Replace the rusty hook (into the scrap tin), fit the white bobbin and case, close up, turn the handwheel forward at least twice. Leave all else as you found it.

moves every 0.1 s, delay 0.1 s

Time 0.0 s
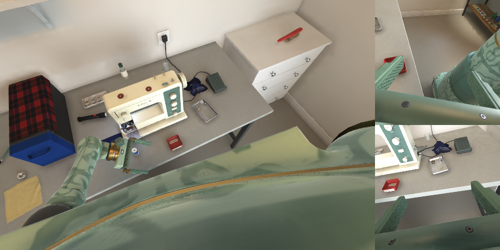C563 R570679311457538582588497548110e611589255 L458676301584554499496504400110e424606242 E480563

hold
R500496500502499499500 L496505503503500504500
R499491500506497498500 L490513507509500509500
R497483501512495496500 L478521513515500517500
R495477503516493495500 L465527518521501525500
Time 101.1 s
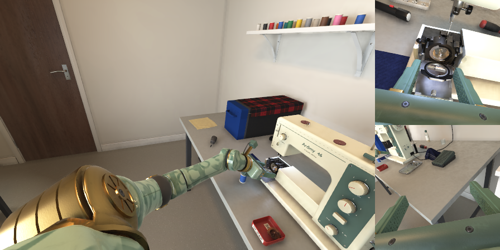C527 R593600151545526585588500453105e496578106 L586625386586545522525501403056e476600337 E563527

L499498501501499498500
L499496501501499496500
L499494501501500494500
L499493500501500494500
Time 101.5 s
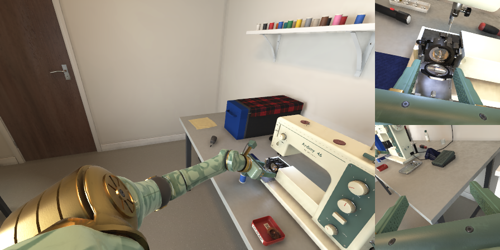C527 R593600151545526585588500453105e496578106 L586624386588542523525501403057e476600337 E563527

L498494500502499495500
L498493500502499495500e498506494
L497492499502500495500
L496493499501500496500
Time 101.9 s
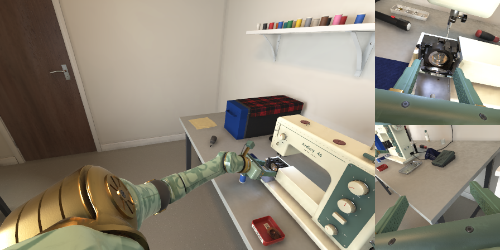C527 R593600151545526585588500453105e496578106 L586622387591535524525501403056e475602335 E563527

L498495500501500497497
L500496500501500497500
L500495499500500498497
L500496499
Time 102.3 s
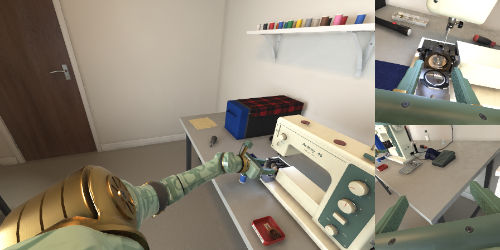C527 R593600151545526585588500453105e496578106 L586620386592530524525501403048e474603334 E563527

L500498500500500500497
hold
L500500500500500500497
hold
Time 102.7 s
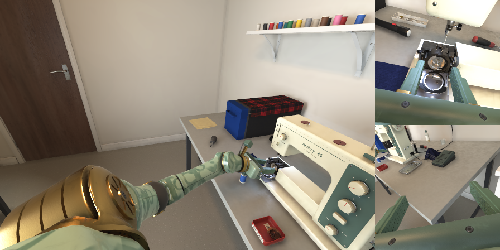C527 R593600151545526585588500453105e496578106 L586619386592530524525501403042e474603334 E563527

L500499500500500500497
hold
L499499500500500500497
hold
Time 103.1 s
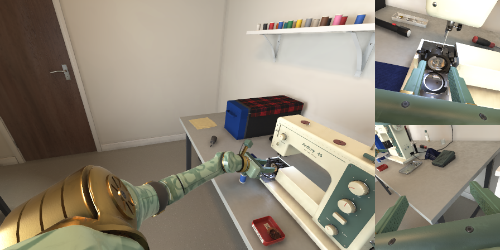C527 R593600151545526585588500453105e496578106 L586619386592530524525501403036e474603334 E563527

L500500500500500500497
hold
L500500499500500500497
hold
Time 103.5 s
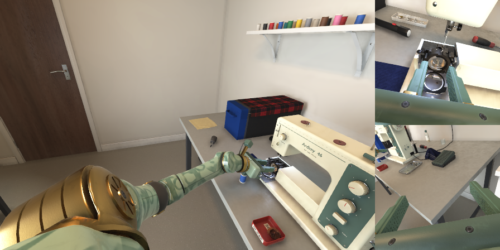C527 R593600151545526585588500453105e496578106 L586619386592530524525501403030e474603334 E563527

L499499500500500500497
hold
L500499500500500500497
hold
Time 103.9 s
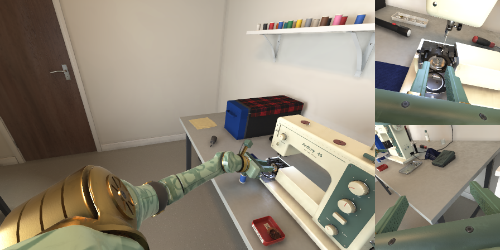C527 R593600151545526585588500453105e496578106 L586619386592530524525501403024e474603334 E563527

L500500500500500500497
hold
L500500500500500500497
hold
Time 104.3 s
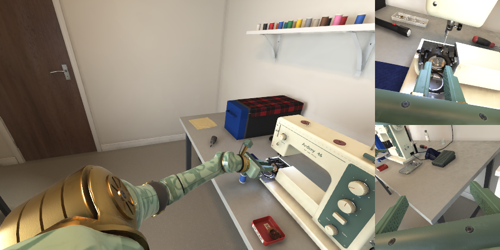C527 R593600151545526585588500453105e496578106 L586619386592531524525501403018e474603334 E563527

L498500500495498500500
L495501500485494502500
L492503500477490503500
L491503500472488504500
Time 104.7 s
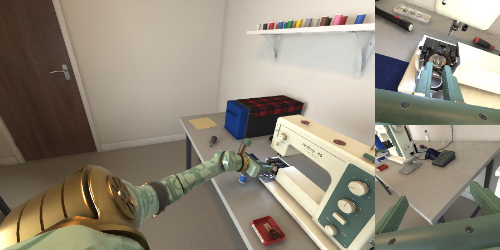C527 R593600151545526585588500453105e496578106 L585620386590536525530488405018e474603334 E563527

L490504500469487504500
L491504501469487504500
L492504501470486504500
L493504501471484504500
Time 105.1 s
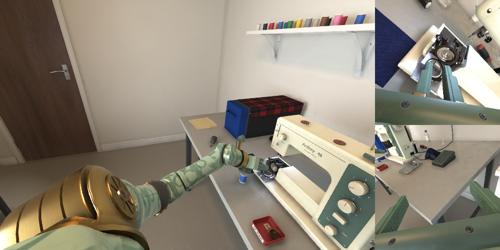C527 R593600151545526585588500453105e496578106 L581622387583551522548453426018e475603335 E563527

L495505501472482503497
L497506501473480503500
L498505502474480503500e511493505
L499505502474479503500e506486512
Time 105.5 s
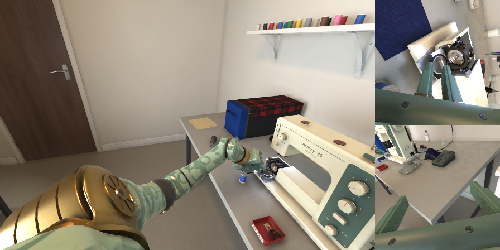C527 R593600151545526585588500453105e496578106 L579624387575563519566433465015e479601335 E563527

L498505502475480503497e503482515
L498505502476481503500e504484513
L498503501482486503500e506489508
L499501500491493502500
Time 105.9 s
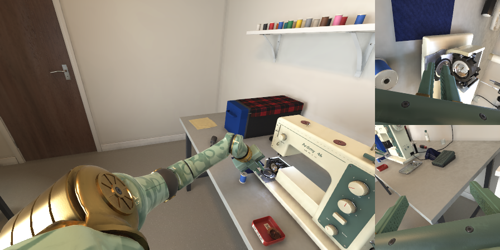C527 R594600151545526585588500453105e496578106 L579626388567573515572432508012e481595340 E563527

L499499500498498500500
hold
L500500500500500500500
hold
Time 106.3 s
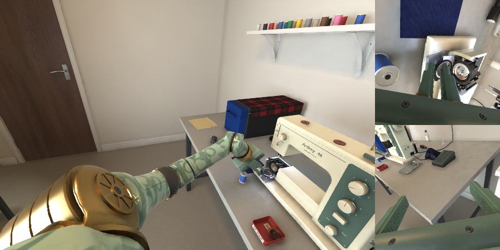C527 R594600151545526585588500453105e496578106 L578626388566574514573433514012e482594341 E563527

hold
L502504500
L504508501
L504508501
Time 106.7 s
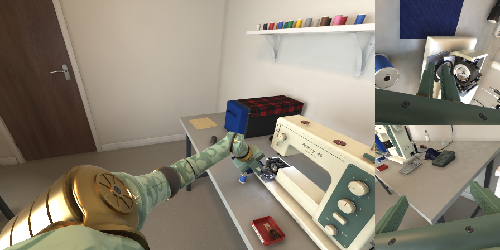C527 R594600151545526585588500453105e496578106 L579628388566574514573433514012e483594341 E563527

L503505501
L503502501
L503501501
L504501501
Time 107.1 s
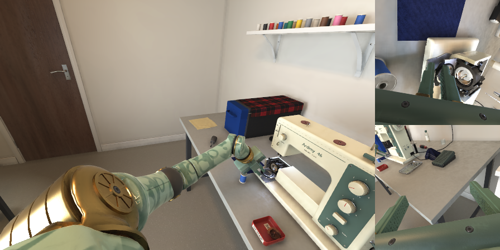C527 R594600151545526585588500453105e496578106 L581629389566574514573433514012e485595340 E563527

L503500500
L502500500
hold
hold
L501498500500500499500
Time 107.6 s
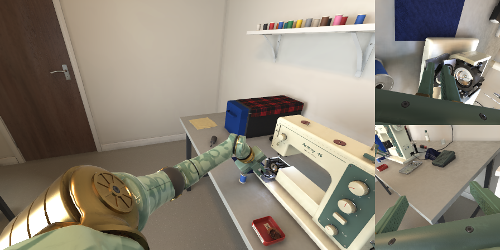C527 R594600151545526585588500453105e496578106 L581629389565574514573433514012e486594340 E563527

L501495500500500497500
L501492500501500496500
L501490500501500495500
L501489500501500494500
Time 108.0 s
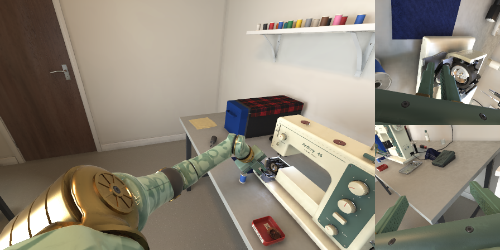C527 R594600151545526585588500453105e496578106 L581627389568572515570430513012e485595340 E563527

L501489500502500493500
L503489501502500492500
L504490501502500491500
L504490501502500491500
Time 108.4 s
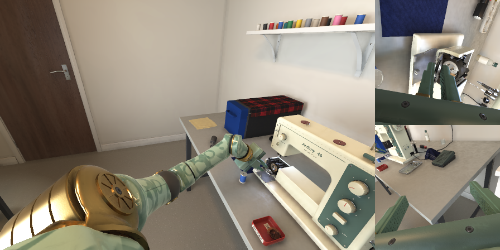C527 R594600151545526585588500453105e496578106 L582623389575564516563423512012e482597339 E563527

L504492501502500493500
L502495501501500496500
L501498500
hold
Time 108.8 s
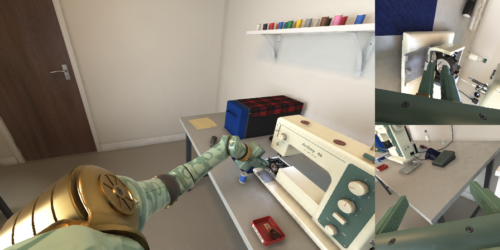C527 R593600151545526585588500453105e496578106 L584621389580557517556418510012e482599337 E563527

hold
L503496500501499495500
L506494500502499490500
L507494500503498487500
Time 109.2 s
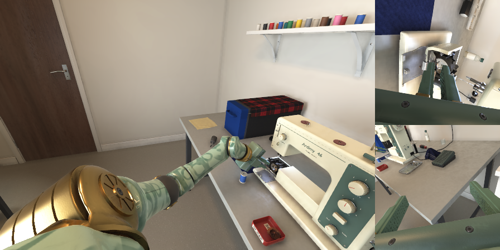C527 R593600151545526585588500453105e496578106 L585620389582553518553416510012e482599337 E563527

L507494500503498486500
L507494501504498486500
L507496501504498486500
L508497501503498487500
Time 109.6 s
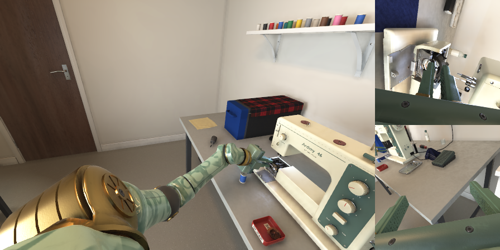C527 R594600151545526585588500453105e496578106 L588617390591536522535407507012e482604331 E563527

L507498502502499490500
L507498502502499493500
L506499502
L504499501
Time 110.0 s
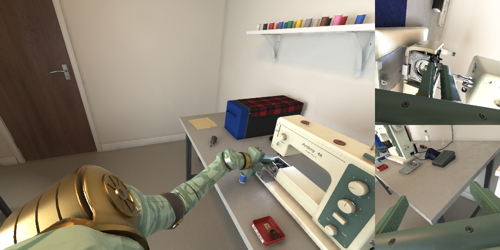C527 R594600151545526585588500453105e496578106 L591617390594523525522403505012e485607327 E563527

L502499500500500499500
hold
hold
L503499501
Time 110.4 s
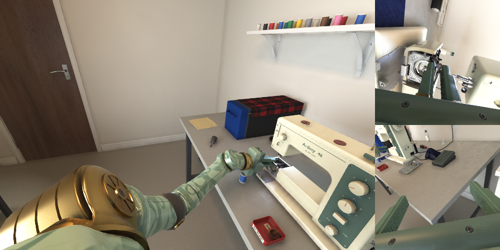C527 R594600151545526585588500453105e496578106 L591616391594522525521402505012e486607327 E563527

hold
L500499500
L497499499500500501500
L492498498499500504500
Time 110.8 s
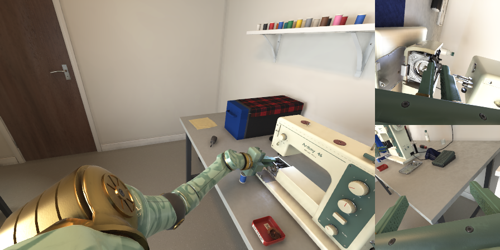C527 R593600151545526585588500453105e496578106 L591616390594522525522402505012e486607327 E563527

L489498497498500507500
L488498496498500509500
L489498497498500509500
L492498499
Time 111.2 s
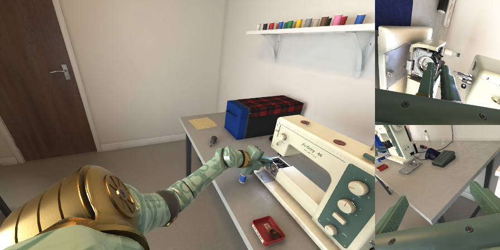C527 R593600151545526585588500453105e496578106 L587616389592532524531405507012e482606329 E563527

L497499499
hold
hold
E498500
E482501
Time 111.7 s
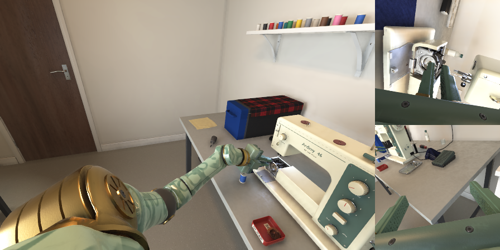C527 R594600151545526585588500453105e496578106 L585615389591535524534406508012e480606330 E563527

E452502
E417504
E388506
E374507
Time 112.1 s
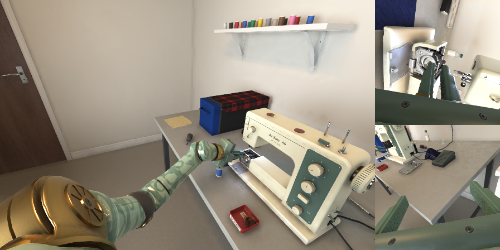C528 R607600172527526593596500472105e522578108 L550615404584535542532406514012e459606324 E551528

E378506
E399505
E435503
hold
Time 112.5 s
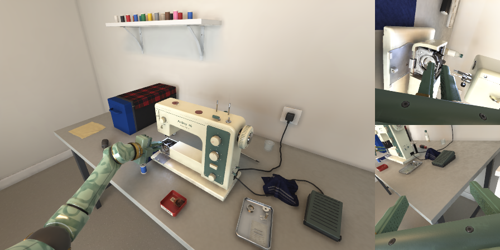C529 R620599230480526595598500520105e575577133 L462615408554535577521406528012e418605295 E523529

hold
hold
hold
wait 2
R493501517503503504493 L493490488
